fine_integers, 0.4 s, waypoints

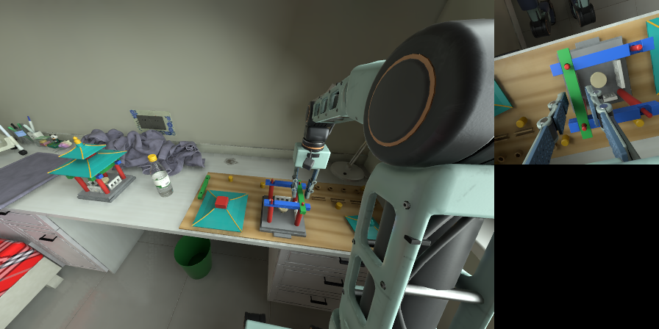R 453 19 153, -8 0 -100, -1 100 0, 33. Base. Camera 6 148 589, 79 12 -59, 15 -99 0
45306,1855,15316,186,-30661,-12,3331,0,0,0

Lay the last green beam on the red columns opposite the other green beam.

45642,3376,20831,185,-30756,-40,3335,-7,17,0
